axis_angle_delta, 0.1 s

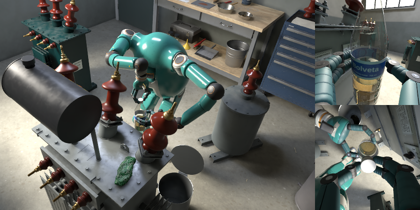R 412 194 1015, 0 0 -100, 91 -42 0, 20, tips 0 -19 145, 12 19 146, -12 17 146. L 412 200 887, 47 -88 -1, -88 -47 0, 58, tips 0 39 145, 12 -36 146, -12 -36 146. Camera 1306 974 1996, -61 -45 -65, -63 77 6

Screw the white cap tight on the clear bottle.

right position: 0.0 0.1 -0.2; rotation: -0.02 -0.01 -1.00 22.5; gripper: 0.5; thumb: 0.0 2.0 -0.9; index: 0.0 -1.7 -0.6; middle: 0.0 -1.5 -0.5
left position: 0.0 0.0 0.1; rotation: -0.69 -0.53 0.49 0.1; gripper: 4.4; thumb: 0.0 -2.3 -0.5; index: 0.0 1.8 -0.4; middle: 0.0 1.8 -0.4
